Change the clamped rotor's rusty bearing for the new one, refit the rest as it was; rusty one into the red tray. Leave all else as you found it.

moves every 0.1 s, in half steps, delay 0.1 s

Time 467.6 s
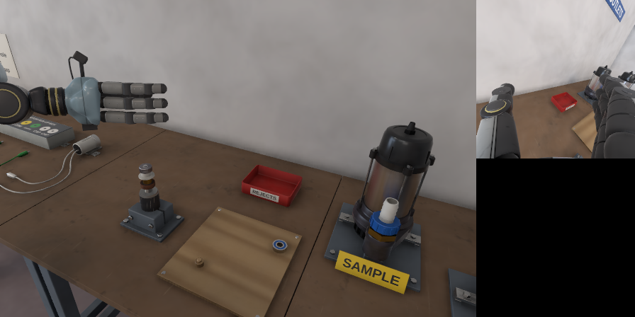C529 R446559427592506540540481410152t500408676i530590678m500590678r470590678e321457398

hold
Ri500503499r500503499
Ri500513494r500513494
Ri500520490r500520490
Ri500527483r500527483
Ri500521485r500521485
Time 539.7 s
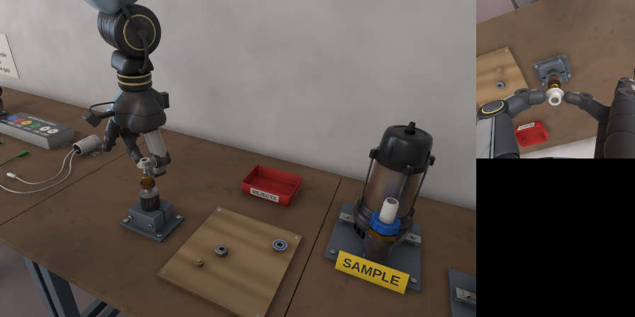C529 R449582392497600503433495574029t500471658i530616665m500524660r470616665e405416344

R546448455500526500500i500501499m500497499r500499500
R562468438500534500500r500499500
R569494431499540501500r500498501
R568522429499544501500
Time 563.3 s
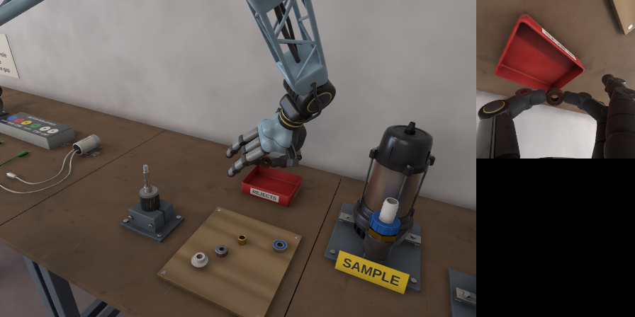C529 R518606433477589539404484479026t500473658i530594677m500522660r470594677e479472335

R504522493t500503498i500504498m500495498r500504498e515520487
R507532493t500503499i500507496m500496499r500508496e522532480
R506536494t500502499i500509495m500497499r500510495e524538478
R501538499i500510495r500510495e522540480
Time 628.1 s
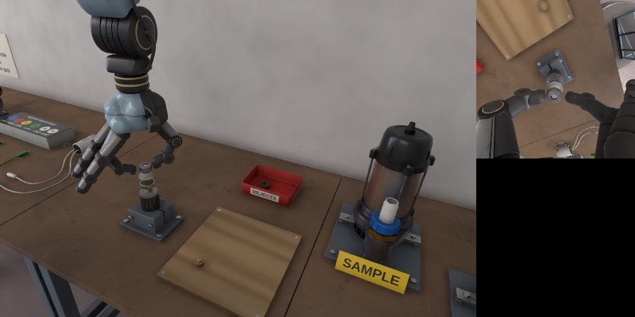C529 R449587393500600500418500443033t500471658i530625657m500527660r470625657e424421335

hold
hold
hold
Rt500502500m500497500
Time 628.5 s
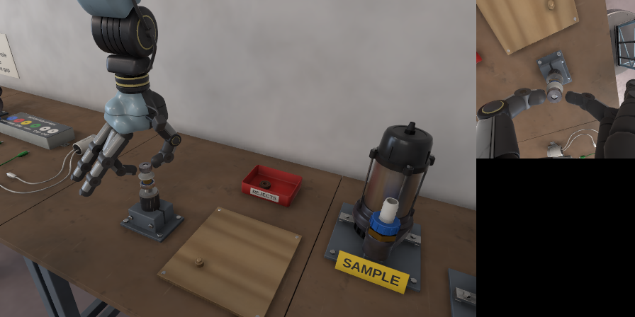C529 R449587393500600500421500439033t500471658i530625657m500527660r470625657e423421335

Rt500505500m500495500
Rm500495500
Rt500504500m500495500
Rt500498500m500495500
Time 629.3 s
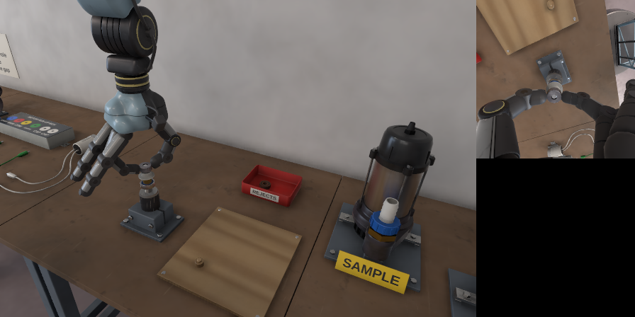C529 R449587392500600500420500439022t500474658i530623659m500519660r470623658e423421335

Ri500492506r500493506
R500500500500508500500t500510496i500492506m500485493r500492506
R500500500500532500500i500492506r500492506
R500498500500558500500i500492505r500492506
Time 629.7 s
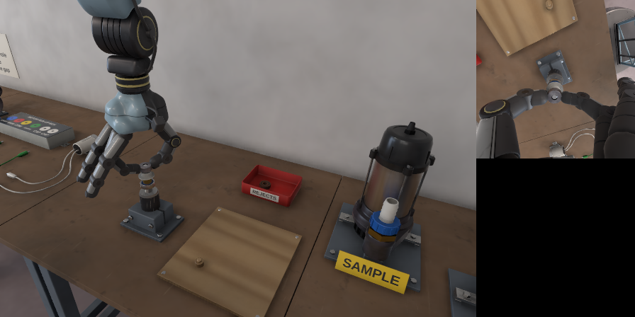C529 R449587393500600500414500448020t500475657i530613666m500519659r470613666e423421335

R499500501500580500500i500492505r500492505
R500500500500596500500i500492505r500493504
R500500500499600499500i500492505
R500500500499600499500i500492504r500495503
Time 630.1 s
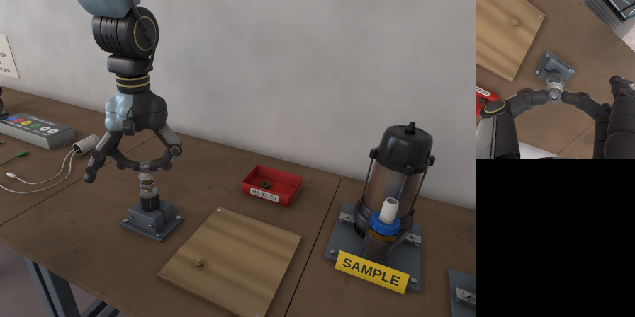C529 R449587393500600500401500513020t500475657i530603673m500519660r470605672e418420340

R500500500500600500500r500494503
R500500500500602500500
R500500500500602500500i500497501
R500500500500600500500i500497501r500496501
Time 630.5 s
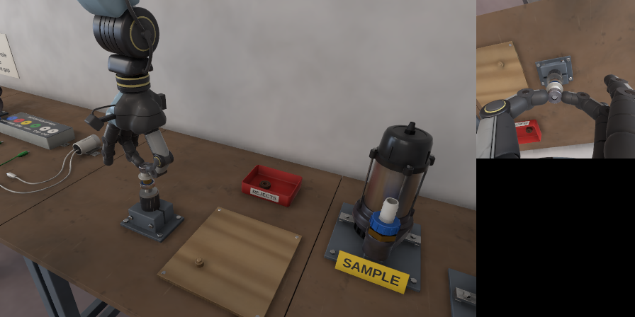C529 R449587393500600500438500578020t500476657i530597675m500519660r470599675e412419345

R500500500500600500500
R500502500499600499500r500497501
R500502500499600499500
R500500500500600500500
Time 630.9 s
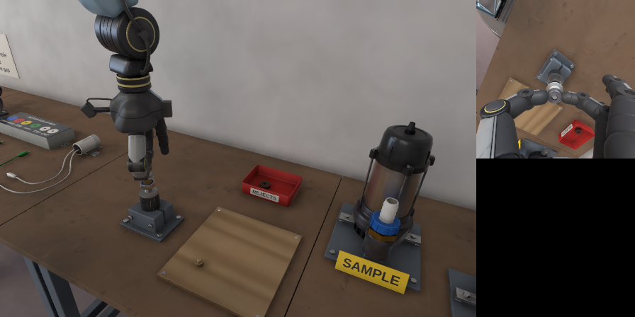C529 R449587393500600500509500600020t500476657i530595676m500519660r470595676e408419350

R499500499500600500500
R499502499500600500500
R499502499500600500500
R499502499500602500500
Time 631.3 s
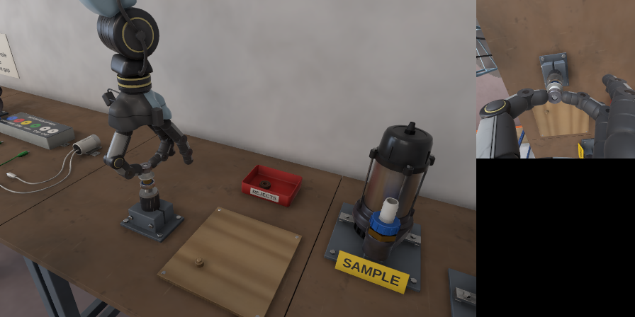C529 R450587393500600501575500566020t500476657i530595676m500519660r470595676e403419355

R499502499499602499500
R499502499497600500500
R499502499500600500500
R499502499500600500500
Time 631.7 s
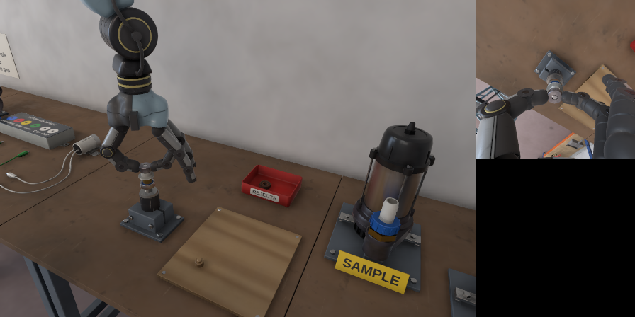C529 R450587393500600500600500495020t500476657i530595676m500519660r470595676e398420360

R497502500499600499500
R499502501499600499500
R499502501500600500500
R499502501500600500500e467512537
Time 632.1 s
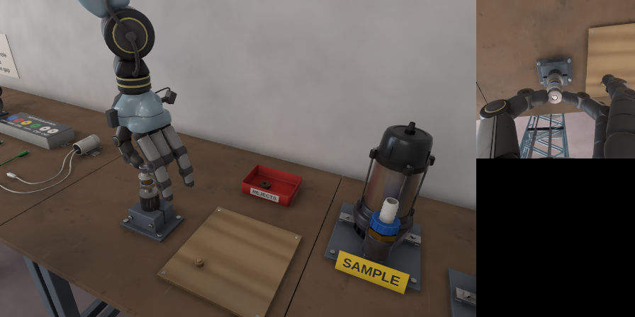C529 R449587393500600500569500427020t500476657i530595676m500519660r470595676e392421366

R499502501499600499500
R499502501499602499500
R500502500500602500500
R499502501500600500500
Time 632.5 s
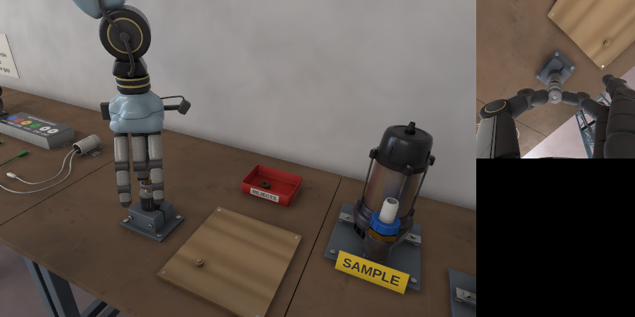C529 R449587393500600500498500400020t500476657i530595676m500519660r470595676e384424373

R499502501499600499500
R500502500499600499500
R500502500500596500500
R500502500500588500500
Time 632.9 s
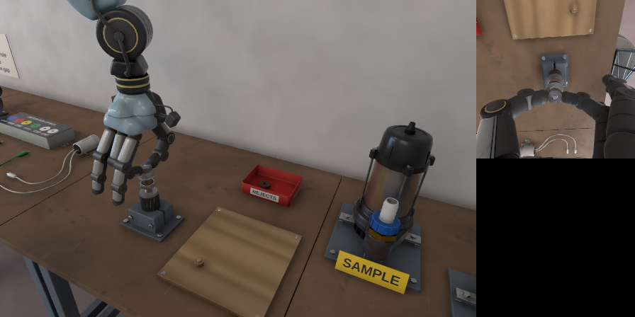C529 R449587393500600500431500428020t500476657i530595676m500519660r470595676e376429382

R500502500500572500500
R500502500499550499500
R500502500500530500500
R500502500500512500500
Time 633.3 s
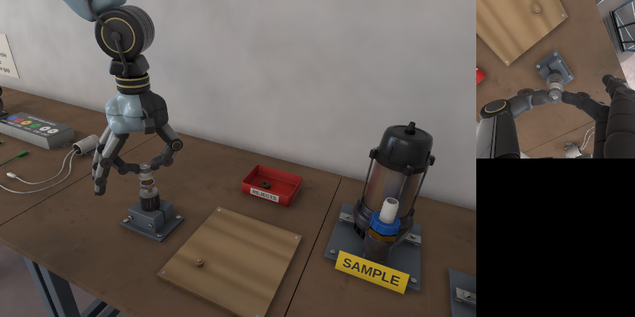C529 R449587393500600500408500462020t500476657i530595676m500519660r470595676e371433387

R500502500500502500500
R500502500
hold
Rt500505498m500491496
Rt500501500m500499500
R500502500500496500500t500499500m500500501
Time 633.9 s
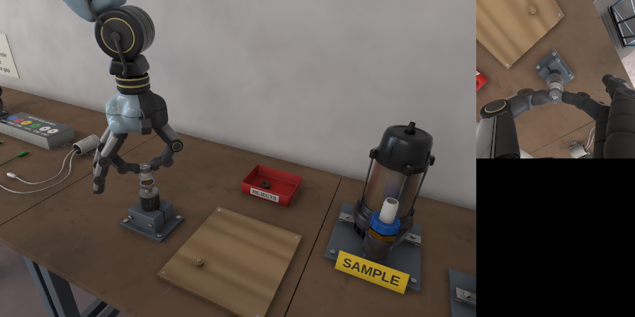C529 R449587393500600500407500463021t500475657i530595676m500520660r470595676e371433388

Rm500501500
R500502500500496500500t500499500
R500502500500496500500t500499500
R500502500500484500500t500495500m500504500
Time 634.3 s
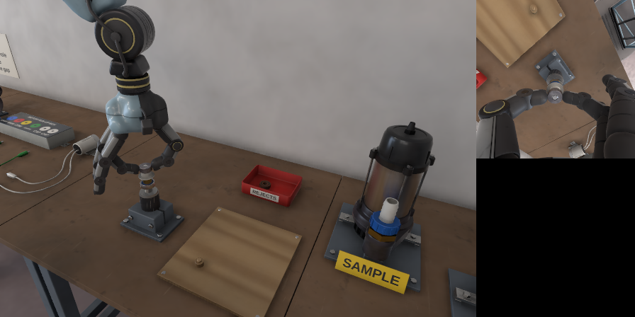C529 R449587393500600500408500461024t500474657i530595676m500521660r470595676e371433387

R501500499500460500500t500494500i500514493m500506499r500514493
R501500499500434500500i500517491r500517491
R500500497500414500500t500499501i500517490m500503500r500517490
R500500500500404500500t500502501i500516489m500500501r500516489
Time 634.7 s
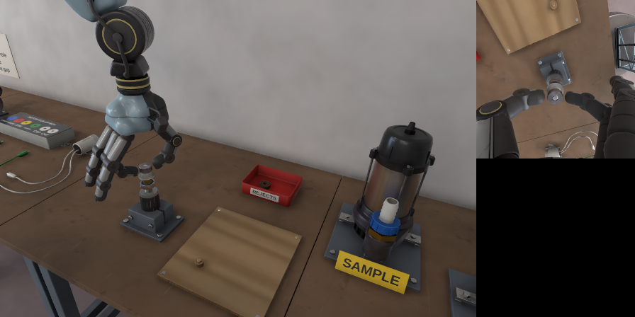C529 R449588393500600500435500424035t500469657i530610668m500527660r470610668e377429382

R500498500500400500500i500513490r500513490
R501500499500400500500i500509493r500509493
R501500499500400503500i500505496
R500500500500400503500r500502498
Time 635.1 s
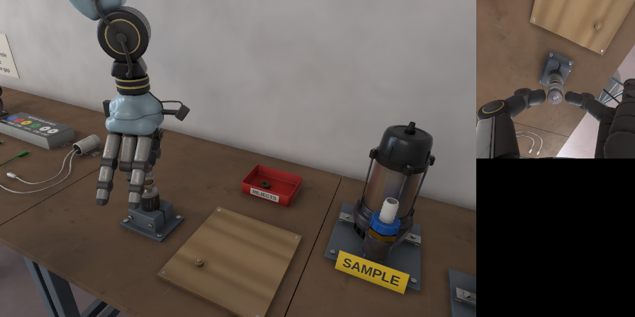C529 R449588393500600500505500400032t500471658i530624658m500526660r470624658e385424373

R500500500500400500500
R500498500500402500500
R501500501501402501500
R501500501501400501500
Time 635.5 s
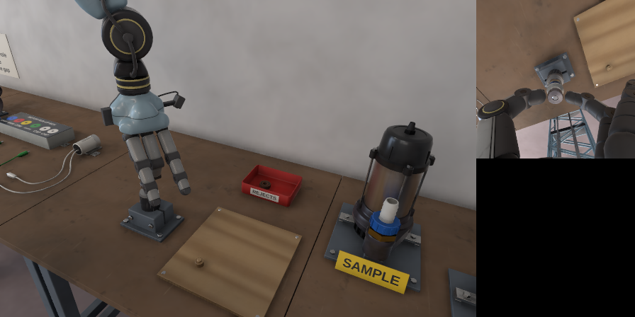C529 R449588393500600500572500431032t500471658i530625657m500526660r470624657e392422366

R501500499500400500500
R500500500500400500500
R499500501501402501500
R500498500501402501500
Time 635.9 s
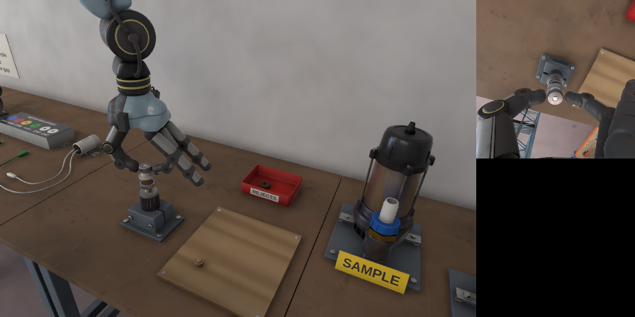C529 R449588393500600500600500500032t500471658i530625657m500526660r470624657e398420360

R500498500500400500500
R500500500500400500500
R500502500499400501500
R500500500500400503500
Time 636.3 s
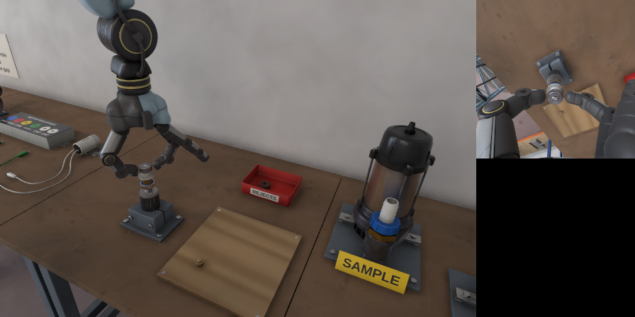C529 R449588393500600500572500569032t500471658i530625657m500526660r470624657e404420355

R499500501501402501500
R500500500501402501500
R499500499500400500500
R499500499500400500500
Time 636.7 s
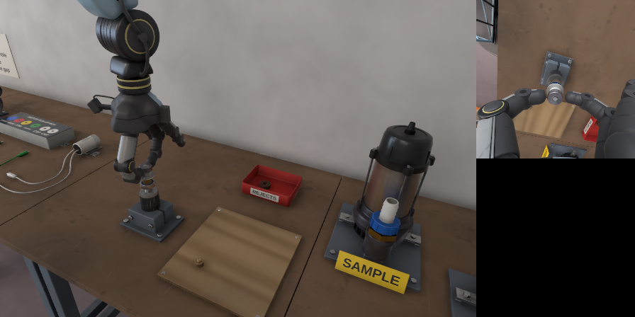C529 R449588393500600500505500600032t500471658i530625657m500526660r470624657e409419350

R499500499501400501500
R500500500501400501500
R500500500500402500500e517500483
R499500499500402500500
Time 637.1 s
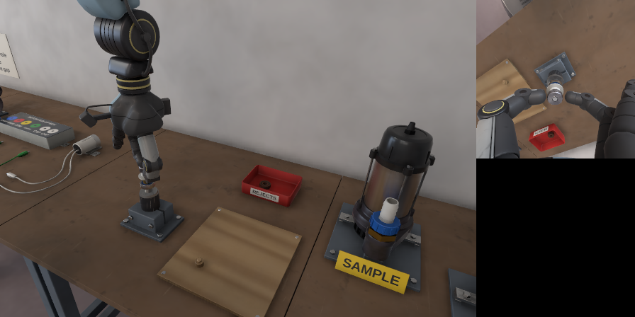C529 R449588393500600500435500576032t500471658i530625657m500526660r470624657e414420346

R499500499500400500500
R501500499501400501500
R499500499501408501500
R499500499500418500500
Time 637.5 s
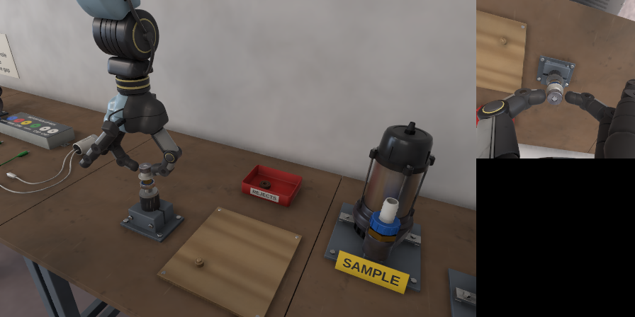C529 R449588393500600500401500512032t500471658i530625657m500526660r470624657e419420340

R500500500500438500500
R500500500500458500500
R500500500500478500500
hold
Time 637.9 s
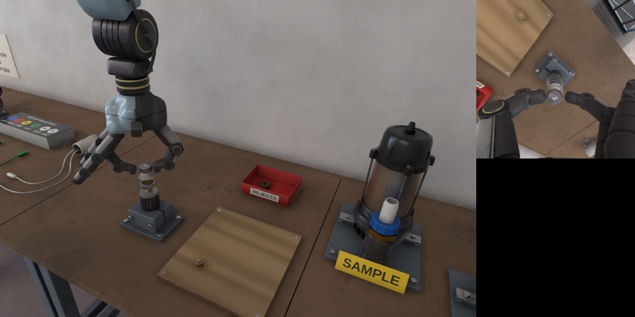C529 R449588393500600500403500477032t500471658i530625657m500526660r470624657e421421338

R500500500
hold
Rt500501500m500498500
Rt500505500m500495500
Rm500495500
Rt500501500m500494500
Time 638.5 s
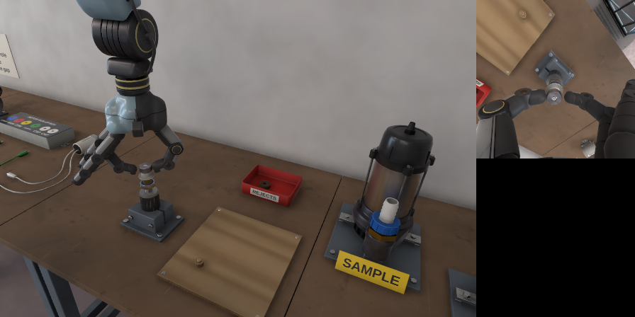C529 R449588393500600500403500477027t500473658i530625657m500523660r470624657e421421338

Rt500499499m500494499
Rt500501498m500497498
Rt500511494i500497502m500484491r500495504
Rt500520490i500494505m500472482r500493506
Rt500523487i500493506m500467477r500492506
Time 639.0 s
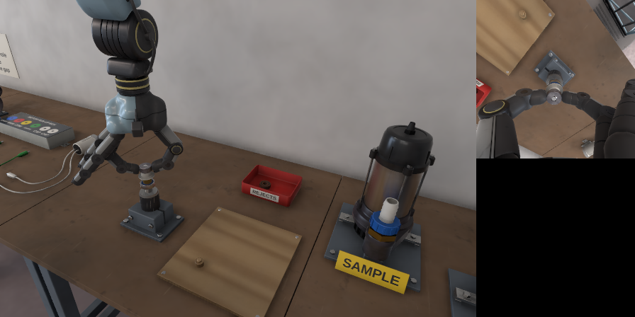C529 R449588393500600500403500477021t500474657i530622659m500518659r470622659e422421338

R500498500500520500500i500492506r500492506
R500498500500548500500t500523487i500492506m500467477r500492506
R500498500500574500500i500492506r500492505
R500498500500592500500i500492505r500492505
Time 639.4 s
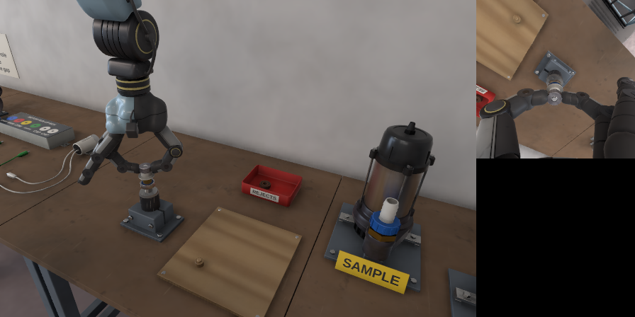C529 R449588393500600500400500501019t500476657i530613666m500518659r470612667e419421340

R500498500500600500500i500492505r500492505
R500498500499600499500i500494504m500466477r500492505
R500498500499600499500i500493504r500492504
R500498500500600500500i500495502r500492504
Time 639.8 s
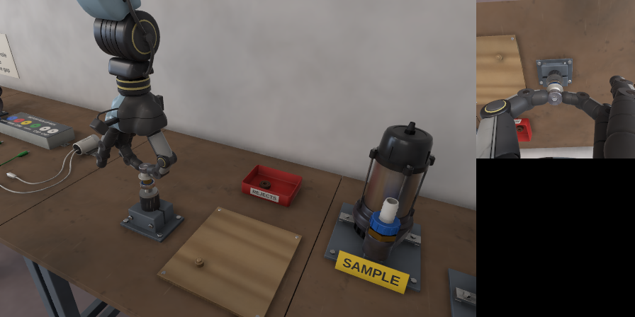C529 R449588393500600500427500569019t500476657i530605672m500518659r470602673e414420346

R500498500500602500500
R500498500499602499500i500497501r500496502
R500498500499600499500i500495502
R500498497500600500500
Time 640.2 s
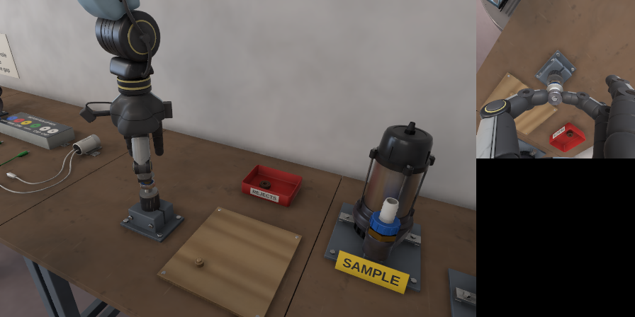C529 R449588393500600500496500600019t500476657i530599674m500518659r470596676e409420350

R500498497500600500500
R499498499499600499500
R499498499499600499500
R499498499500602500500
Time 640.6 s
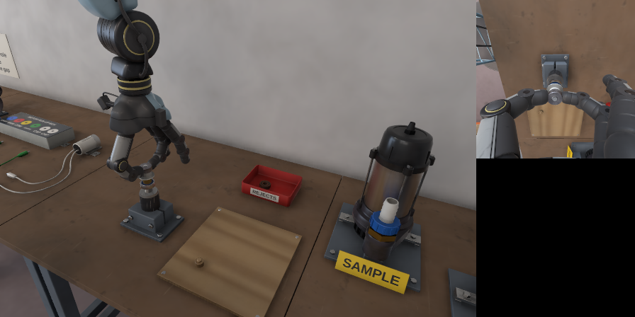C529 R449588393500600500566500575019t500476657i530595676m500519659r470595676e404420355

R500498497500602500500
R497498497499600501500
R497498497499600501500
R497498497499600499500
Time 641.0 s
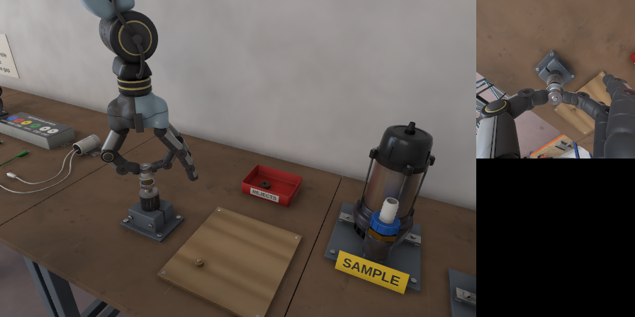C529 R450588393499600500600501508019t500477657i530595676m500519659r470595676e399420360

R497498497499600499500
R497498497500600500500e465506530
R497498497500600500500
R496498499499600499500
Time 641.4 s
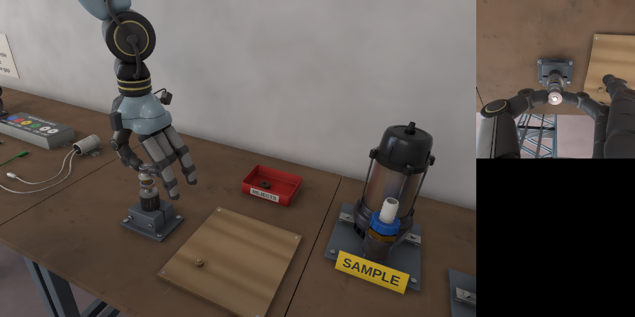C529 R449588393500600500578500437019t500477657i530595676m500519659r470595676e392422367

R497498500500602500500
R497498500500602500500
R497498500500600500500
R497498500499600499500
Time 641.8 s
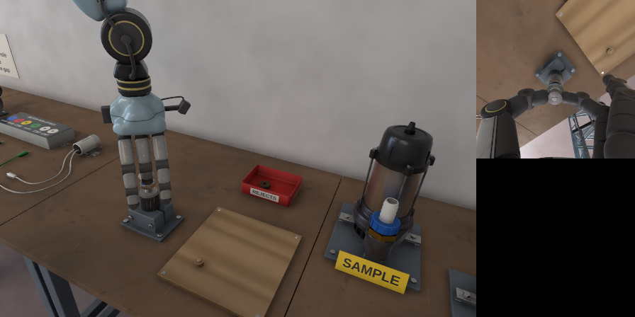C529 R449588393500600500512500401019t500477657i530595676m500519660r470595676e385425374

R497498500499600499500
R497498500499600499500
R497498500501598499500
R497498500501592499500
